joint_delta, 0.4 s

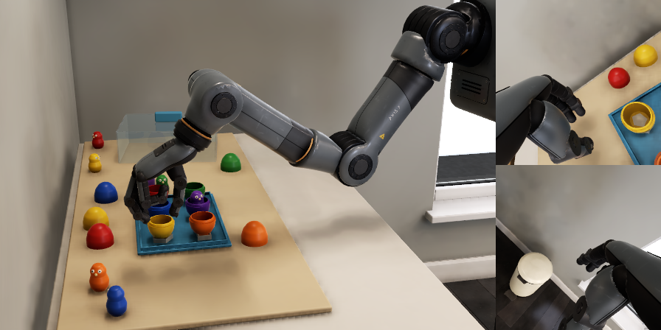R joints 3 0 -18 144 -11 -111 12, 428 -183 991, 0 0 -100, 100 0 0, 96, tips 17 -13 122, 29 106 123, 6 107 125, -18 107 121. L joints 3 30 92 95 2 -89 -8, 36 789 932, 0 -1 -100, -12 -99 1, 33, tips 17 -22 123, 26 -71 124, 6 -72 125, -13 -40 67. Torso joints 652. Base. Camera -968 1015 1386, 88 -34 -34, -36 -93 -1

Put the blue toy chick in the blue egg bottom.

R500500500500499500500500t500500500i500500500r500500500 L425610557314540578492501t500500500i500500500m500500500r500500499
